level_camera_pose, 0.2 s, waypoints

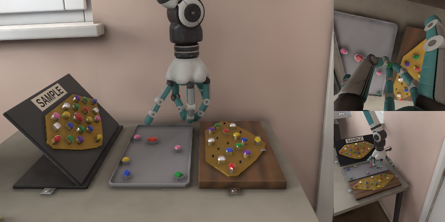R 41 294 847, 0 100 0, 65 0 -76, 13, tips 0 -14 147, 101 -33 138, 9 12 147, -8 12 147, -102 -34 138. Base. Camera 1100, -2 31 95, 100 5 0
R510573462500600500565500424013t500500500i500500500m500500500r500500500l500500500 B500500500

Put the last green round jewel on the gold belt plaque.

R520574454500600500574500433000t500507496i493502504m496495497r504494496l506502503
